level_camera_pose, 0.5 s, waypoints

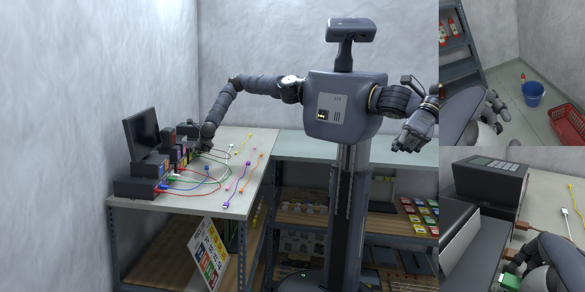R -118 598 1871, -45 88 17, 31 -2 95, 14, tips 15 26 124, 15 67 126, 7 43 68, -10 41 62, -22 40 55. L 490 326 1051, -45 86 22, 43 0 90, 15, tips 17 -26 106, 17 -68 108, 7 -44 74, -10 -40 66, -21 -39 60. Base. Camera 636, 0 29 96, 100 0 0
R470650718455588517531498595014t500500500i500500500m500500500r500500500l500500500 L622582513455586522543500590015t500500500i500500500m500500500r500500500l500500500 B500500500

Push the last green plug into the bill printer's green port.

R478651716453587517534500594014t500501500i500499500m500500505r500500503l500500503
